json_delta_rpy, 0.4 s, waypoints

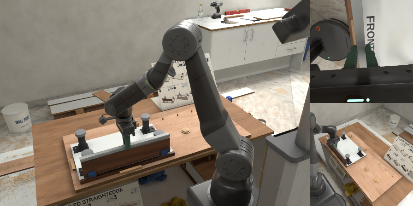R 409 280 966, 0 0 -100, 100 1 0, 17. Base. Camera -508 520 1671, 81 -33 -48, -39 -92 -3

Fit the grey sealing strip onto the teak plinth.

{"arm": {"position": {"x": 1.6, "y": -1.1, "z": -9.4}, "rotation": {"roll": 0.1, "pitch": 0.0, "yaw": 0.7}, "grip": 0.12}, "base": {"forward": -0.1, "left": 0.0, "turn_left": 0.0}}
